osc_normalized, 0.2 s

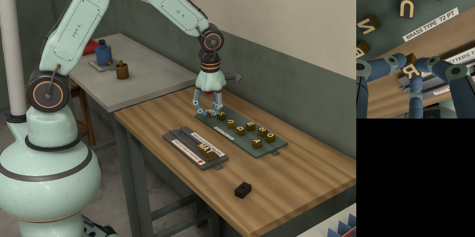R 427 -159 83, -2 2 -100, -86 -51 0, 18, tips 0 -22 146, 8 4 145, -18 11 146. Base. Camera -289 -1203 756, 43 76 -48, 85 -53 -8

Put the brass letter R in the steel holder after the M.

[-0.260, -0.118, 0.004, 0.013, 0.009, -0.011, 0.95, 0.000, 0.000, 0.000, 0.000, 0.000, 0.000, 0.000, 0.000, 0.000, 0.000, 0.000, 0.000]
